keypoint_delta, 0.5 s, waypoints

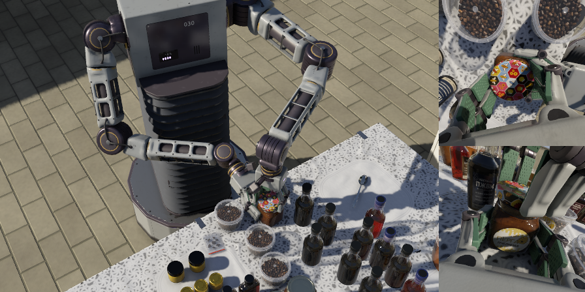R 103 1386 991, 56 23 -80, -82 0 -58, 71. L 112 1322 979, 1 100 0, -88 1 47, 71. Camera 1419, -3 74 67, 100 4 0

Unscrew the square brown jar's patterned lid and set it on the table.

R500500500508500507490500494 L500500500509500495491500505
